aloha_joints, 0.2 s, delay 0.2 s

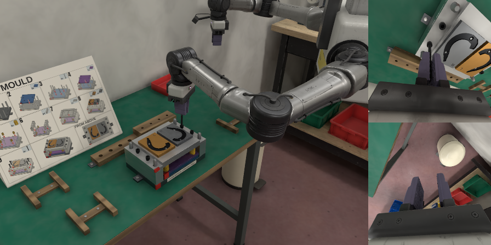R joints 86 44 -75 103 90 -102 43, 523 -213 187, 0 1 -100, 27 -96 -1, 28. L joints 83 56 -76 96 87 -99 -152, 545 347 156, 0 0 -100, 20 98 0, 6. Torso joints 267. Base. Camera 312 1279 754, 19 -80 -56, -97 -24 1
[1.445, 0.970, -1.325, 1.669, 1.512, -1.720, -2.653, 0.06, 1.492, 0.760, -1.308, 1.799, 1.564, -1.781, 0.753, 0.30, 0.267, 0.000, 0.000, 0.000]

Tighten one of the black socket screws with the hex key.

[1.452, 0.968, -1.310, 1.668, 1.517, -1.740, -2.448, 0.00, 1.492, 0.760, -1.308, 1.799, 1.565, -1.781, 0.753, 0.30, 0.267, 0.000, 0.000, 0.000]
